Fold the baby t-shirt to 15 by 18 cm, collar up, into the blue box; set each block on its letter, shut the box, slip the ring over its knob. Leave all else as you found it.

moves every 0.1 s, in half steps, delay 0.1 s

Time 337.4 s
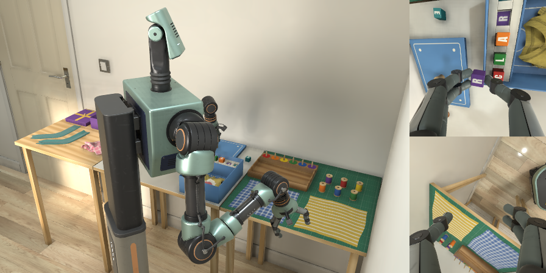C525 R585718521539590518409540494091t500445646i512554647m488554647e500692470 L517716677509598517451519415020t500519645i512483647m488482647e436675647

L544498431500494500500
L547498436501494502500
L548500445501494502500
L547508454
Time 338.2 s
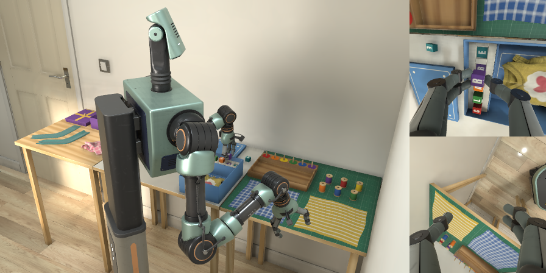C525 R585718521538590518409540494091t500445646i512554647m488554647e499692470 L535720657507598517455519413020t500519645i512483647m488482647e462690618

L497526499
L497516499499500498500
hold
hold
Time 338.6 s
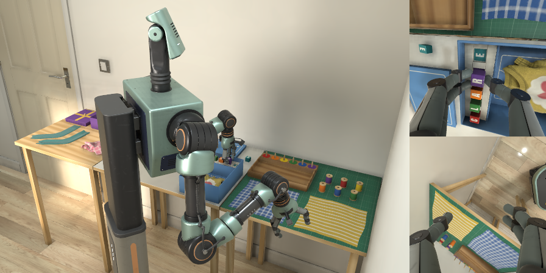C525 R585718521539590518409540494091t500445646i512554647m488554647e499692470 L535725657508598517455519413020t500519645i512483647m488482647e461691616

hold
L498498501
hold
hold
L499500503
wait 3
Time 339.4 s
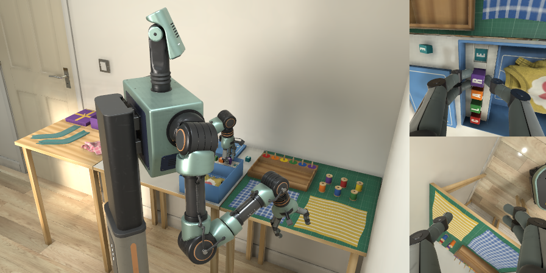C525 R585718521539590519409540494091t500445646i512554647m488554647e499692470 L535725657508598517455519413020t500519645i512483647m488482647e460691617

L497498499500498500500
L499498498500496500500
L499500498
hold
L498502501
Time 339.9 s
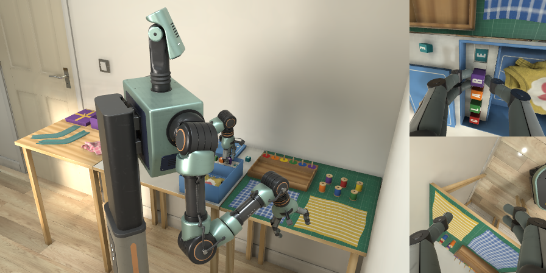C525 R585718521539590519409540494091t500445646i512554647m488554647e499692470 L535725657508598517457519412020t500519645i512483647m488482647e461691616

L498502501
L497502499
L499502498
L499502498
